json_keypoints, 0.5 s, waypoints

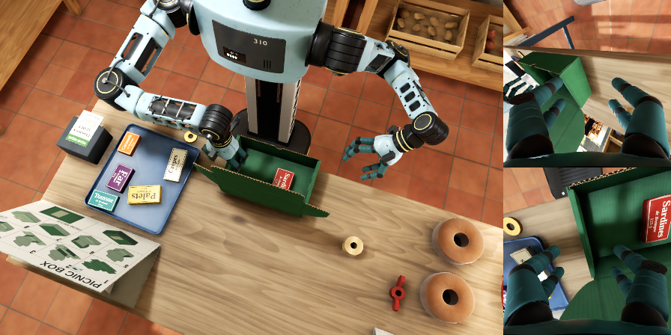R 363 14 982, 1 2 -100, 21 98 2, 73, tips 18 -45 131, 19 45 131, -19 45 131, -19 -44 131. L 247 377 970, 35 -57 -74, 25 82 -51, 67, tips 19 42 131, 19 -42 131, -19 -42 131, -19 42 131. Base. Camera 692 250 1960, -31 -15 -94, -35 94 -3
{"right": {"points": [362.3, 11.6, 1102.0, 353.5, -31.7, 981.0, 373.0, 59.7, 983.0], "thumb": [18.2, -44.9, 130.6], "index": [18.6, 44.7, 130.9], "middle": [-18.6, 44.6, 131.0], "ring": [-18.6, -44.3, 130.9]}, "left": {"points": [204.1, 445.3, 1058.7, 257.4, 412.5, 947.4, 235.8, 340.9, 992.3], "thumb": [18.6, 42.0, 131.3], "index": [18.6, -41.5, 131.0], "middle": [-18.6, -42.1, 131.2], "ring": [-18.6, 41.6, 131.2]}, "base": [0.0, 0.0, 0.000]}

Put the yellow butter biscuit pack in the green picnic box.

{"right": {"points": [421.7, -137.4, 1093.0, 393.0, -173.7, 972.8, 450.6, -100.0, 973.2], "thumb": [18.2, -44.5, 130.6], "index": [18.6, 44.6, 130.9], "ring": [-18.6, -45.1, 130.9]}, "left": {"points": [203.9, 444.7, 1058.9, 257.4, 412.4, 947.4, 235.6, 340.2, 992.5], "thumb": [18.7, 42.0, 131.0], "index": [18.6, -41.6, 131.1], "middle": [-18.6, -42.7, 131.1], "ring": [-18.6, 41.2, 131.2]}, "base": [-0.1, 0.2, 0.000]}
